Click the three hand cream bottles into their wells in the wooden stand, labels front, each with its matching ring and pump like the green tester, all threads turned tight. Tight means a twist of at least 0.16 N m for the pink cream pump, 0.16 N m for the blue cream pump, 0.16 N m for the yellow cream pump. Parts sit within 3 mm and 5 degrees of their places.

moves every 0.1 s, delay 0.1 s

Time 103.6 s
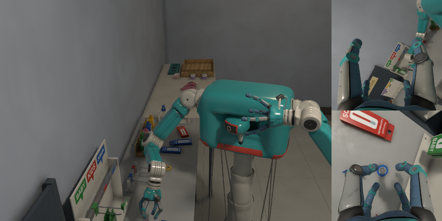C526 R470767523485595472413500550054t500467623i534500623m500534623r466500623e473721607 L571637513408508539540522589126t500573623i573500623m500427623r427500623e664690491

R500522499519503488500
R499517500513502492500
R499513500508501495500
R500509501504501498500
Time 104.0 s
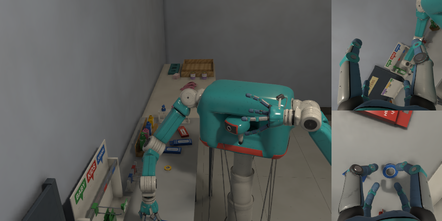C526 R471777522499600498415500553054t500467623i534500623m500534623r466500623e475719595 L572637514408508539540522589126t500573623i573500623m500427623r427500623e664690491

R500504502
R500501502
L500499501
hold
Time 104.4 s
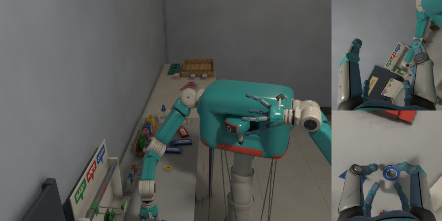C526 R471779523500600500415500553054t500467623i534500623m500534623r466500623e476719594 L572637514408508539540522589126t500573623i573500623m500427623r427500623e664690491

hold
hold
R498498501
R495498501
